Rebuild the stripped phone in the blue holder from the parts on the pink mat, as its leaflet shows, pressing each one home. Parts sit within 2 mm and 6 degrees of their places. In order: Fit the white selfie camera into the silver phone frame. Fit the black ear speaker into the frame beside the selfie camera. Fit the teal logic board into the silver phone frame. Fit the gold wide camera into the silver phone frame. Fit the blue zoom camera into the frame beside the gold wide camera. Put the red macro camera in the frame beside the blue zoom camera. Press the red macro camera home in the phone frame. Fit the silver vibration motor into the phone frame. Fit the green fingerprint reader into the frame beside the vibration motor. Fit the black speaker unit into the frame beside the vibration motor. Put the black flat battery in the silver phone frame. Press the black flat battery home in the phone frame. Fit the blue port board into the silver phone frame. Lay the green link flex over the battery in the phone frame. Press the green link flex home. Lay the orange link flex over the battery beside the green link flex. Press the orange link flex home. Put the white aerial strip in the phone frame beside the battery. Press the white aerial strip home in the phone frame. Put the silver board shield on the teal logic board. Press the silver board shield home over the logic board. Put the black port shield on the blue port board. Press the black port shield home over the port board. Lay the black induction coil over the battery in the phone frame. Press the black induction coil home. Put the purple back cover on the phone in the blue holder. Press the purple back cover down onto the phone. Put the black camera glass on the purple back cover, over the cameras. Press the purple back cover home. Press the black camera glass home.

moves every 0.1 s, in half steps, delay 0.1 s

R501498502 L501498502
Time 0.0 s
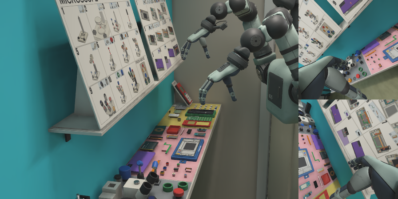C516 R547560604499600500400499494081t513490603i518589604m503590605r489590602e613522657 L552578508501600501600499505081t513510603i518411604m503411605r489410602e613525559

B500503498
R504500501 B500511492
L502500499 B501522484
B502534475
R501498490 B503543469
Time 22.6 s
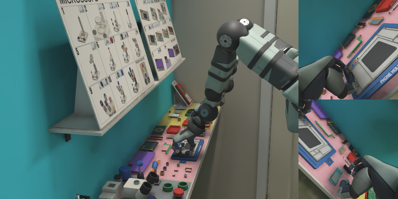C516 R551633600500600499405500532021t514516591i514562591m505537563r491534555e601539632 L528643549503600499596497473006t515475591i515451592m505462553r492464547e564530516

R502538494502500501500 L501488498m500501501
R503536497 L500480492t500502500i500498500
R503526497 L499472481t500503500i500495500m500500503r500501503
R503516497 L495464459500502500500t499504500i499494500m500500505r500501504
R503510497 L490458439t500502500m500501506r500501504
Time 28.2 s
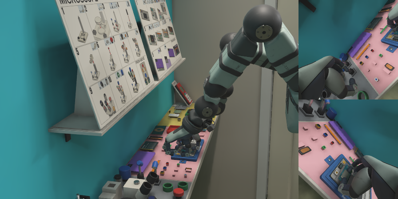C516 R533639553500600500405500532011t514522591i515554592m505538553r491536547e581547588 L520624508501600500595499470012t514478591i514443592m505464562r492466555e572518470

R504504499
R504504501
hold
hold
hold
R502500501498498499500
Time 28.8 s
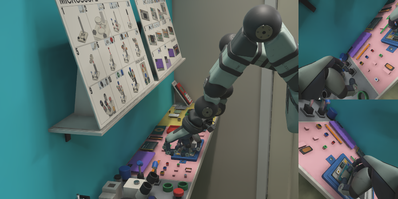C516 R533640553500600497405501532011t514522591i515554592m505538553r491536547e580548589 L520624508501600500595499470012t514478591i514443592m505464562r492466555e572518470

R502500501498496499500
R501502502
R502504501
R502506501
R504508501
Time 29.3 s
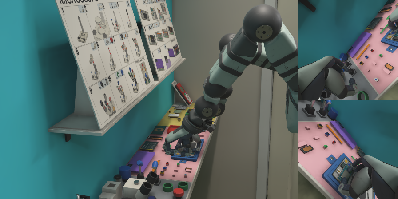C516 R533641553500600496405501530011t514522591i515554592m505538553r491536547e580548590 L520624508501600500595499470012t514478591i514443592m505464562r492466555e572518470

R504514501
R504520501
R504520501
R502516501 L499500502
R502506501
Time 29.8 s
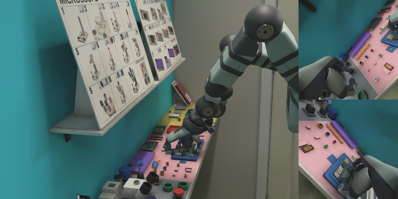C516 R533642552499600496405500530011t514522590i515555591m505538553r491536547e580549590 L520624508501600500595499470012t514478591i514443592m505464562r492466555e572518470

R502498501
R502496501
hold
hold
hold
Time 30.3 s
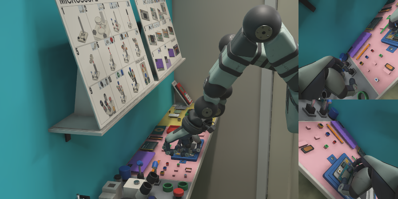C516 R533641552500600496405502530011t514522591i515554592m505538553r491536547e580548590 L520624508502600500595498470012t514478591i514443592m505464562r492466555e572518470

Rt500505498i501494498 L493506509500498500500
Rt500502499i500498499 L482518520500496500500t500499500i500501500
R501494502t500499500i500501500 L468534531500494500500
R501488502 L462548537500492500500
R505482512t500498500i500501500 L462558539499492502500
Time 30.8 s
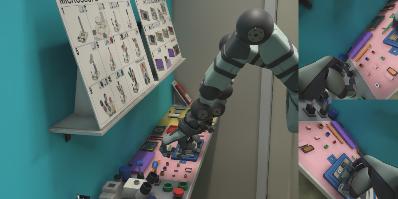C516 R533640552500600496405501530011t514522591i514554592m505538553r491536547e580548590 L515629512502600500596498473011t514477591i514444592m505464562r492466555e564523478

R510478522t500497500i500505500m500499503r500499503 L467560534499492502500
R515472542t499494499i499507499m500499506r500498505 L479550521
R522470562t499496499m500499506r500498505 L490536512
R528470583502500501500t500498500m500500505r500499504e525474580 L499520504
R531470594m500500503r500500503 L501510502
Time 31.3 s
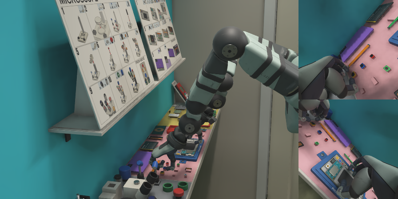C516 R535635561500600496405501530019t513517590i514561591m505536558r491534552e583542598 L508642518502600500597498477011t514477591i514444592m505464562r492466555e556532486

R532472601m500500502 L502504501
R534476601502500501500r500500502
R533478603m500500501 L502498499500498500500
R534480601e566496596
R534480601e575504596
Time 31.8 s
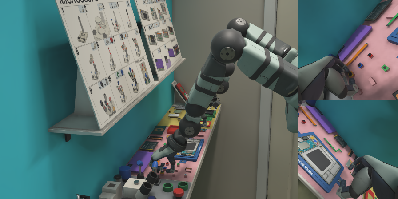C516 R543628587499600498405500530020t514516591i514562591m505536562r491534555e596536622 L508644518502600500597498478011t514477591i514444592m505464562r492466555e555533487

R534482601502500499500e581508589
R532482601 L502498501
R533486597502500501500
R529488587
R523492571
